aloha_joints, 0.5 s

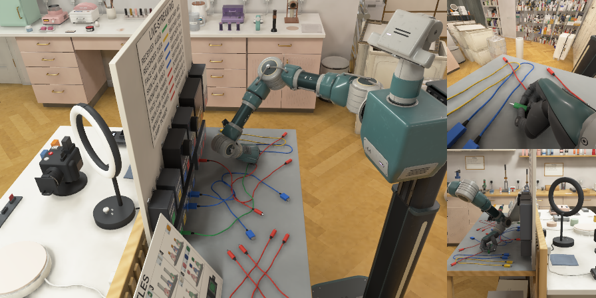R joints 90 54 -132 86 -86 98 50, 371 -435 0, -8 -57 -82, -99 13 1, 0, tips 17 35 106, 19 56 108, 7 43 71, -10 40 64, -21 39 57. Torso joints 733. Base. Camera 709 827 972, -15 -80 -58, -98 21 -3
[1.575, 0.937, -2.298, 1.504, -1.494, 1.717, 0.875, 0.00, 0.017, 0.035, 0.106, 0.019, 0.056, 0.108, 0.007, 0.043, 0.071, -0.010, 0.040, 0.064, -0.021, 0.039, 0.057, 0.733, 0.000, 0.000, 0.000]

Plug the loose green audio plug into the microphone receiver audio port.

[1.604, 0.953, -2.297, 1.535, -1.497, 1.741, 0.892, 0.00, 0.022, 0.063, 0.085, 0.026, 0.030, 0.086, 0.007, 0.043, 0.066, -0.010, 0.040, 0.060, -0.021, 0.039, 0.054, 0.733, 0.000, 0.000, 0.000]
